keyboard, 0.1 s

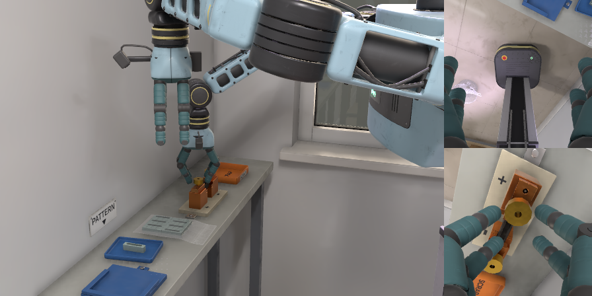R -60 531 1428, 0 100 -1, -100 0 -9, 31, tips 18 -24 131, 19 24 131, -19 24 131, -19 -24 131. L -81 258 933, 0 100 0, -8 0 100, 112, tips 19 66 131, 19 -66 131, -19 -66 131, -19 66 131. Base. Camera 618, 0 30 95, 100 -1 0

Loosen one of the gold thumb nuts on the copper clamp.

R> d3 s2 e13
